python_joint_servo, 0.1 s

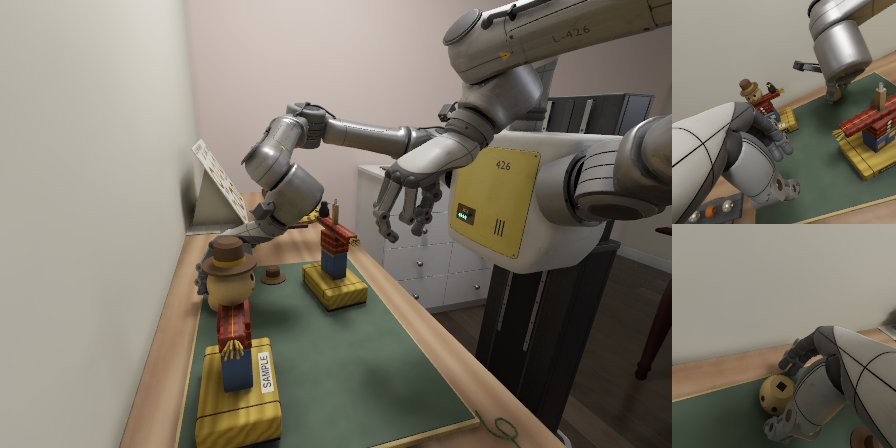R joints 96 34 -87 89 -122 82 -51, 690 -5 844, 24 25 -94, 73 -68 1, 67, tips 12 9 134, 26 92 136, 7 92 136, -11 43 71. L joints 115 77 -81 139 -94 79 -81, 420 154 1001, 1 -13 -99, -99 -14 0, 32, tips 15 -26 134, 26 -75 136, 7 -75 135, -11 -43 71. Torso joints 565. Base. Camera 665 553 1156, -31 -90 -31, -95 31 3
right.servo_j([1.669, 0.595, -1.521, 1.548, -2.126, 1.425, -0.882])
right.gripper.move(0.067)
right.move_thumb(0.012, 0.009, 0.134)
right.move_index(0.026, 0.092, 0.136)
right.move_middle(0.007, 0.092, 0.136)
right.move_ring(-0.011, 0.043, 0.071)
left.servo_j([2.001, 1.352, -1.413, 2.424, -1.646, 1.376, -1.413])
left.gripper.move(0.032)
left.move_thumb(0.015, -0.026, 0.134)
left.move_index(0.026, -0.075, 0.136)
left.move_middle(0.007, -0.075, 0.135)
left.move_ring(-0.011, -0.043, 0.071)
torso.move(0.565)
base.move(0.000, 0.000, 0.000)

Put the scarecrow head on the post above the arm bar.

right.servo_j([1.661, 0.587, -1.526, 1.543, -2.138, 1.418, -0.874])
right.gripper.move(0.059)
right.move_thumb(0.013, 0.013, 0.134)
right.move_index(0.026, 0.088, 0.136)
right.move_middle(0.007, 0.087, 0.136)
right.move_ring(-0.010, 0.043, 0.072)
left.move_thumb(0.014, -0.026, 0.134)
